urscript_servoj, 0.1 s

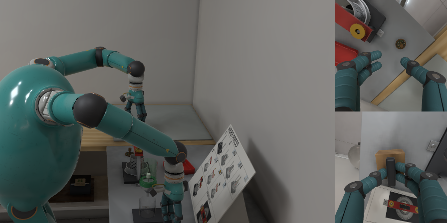R joints 74 113 -93 106 103 -57 -86, 315 -553 875, 1 0 -100, -2 100 0, 13, tips 0 -15 146, 12 15 147, -12 15 147. L joints 98 51 -71 111 -84 91 -169, 411 81 981, 0 0 -100, -34 94 0, 34, tips 0 26 146, 12 -25 147, -12 -26 146. Torso joints 468. Base. Camera -222 -1668 1655, 39 86 -32, 92 -40 5
servoj([1.2992, 1.9649, -1.6315, 1.8492, 1.7918, -0.9872, -1.4949]) # right
rq_move(229) # right
set_thumb([0.000, -0.015, 0.146]) # right
set_index([0.012, 0.015, 0.147]) # right
set_middle([-0.012, 0.015, 0.147]) # right
servoj([1.7022, 0.8818, -1.2385, 1.9297, -1.4724, 1.5807, -2.9546]) # left
rq_move(185) # left
set_thumb([0.000, 0.026, 0.146]) # left
set_index([0.012, -0.025, 0.147]) # left
set_middle([-0.012, -0.026, 0.146]) # left
set_torso([0.468])
set_base([0.000, 0.000, 0.0000])

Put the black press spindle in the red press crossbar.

rq_move(255) # right
set_thumb([0.000, 0.009, 0.133]) # right
set_index([0.012, -0.002, 0.139]) # right
set_middle([-0.012, -0.003, 0.139]) # right
rq_move(186) # left
set_middle([-0.012, -0.025, 0.146]) # left
set_base([0.000, 0.000, -0.0001])
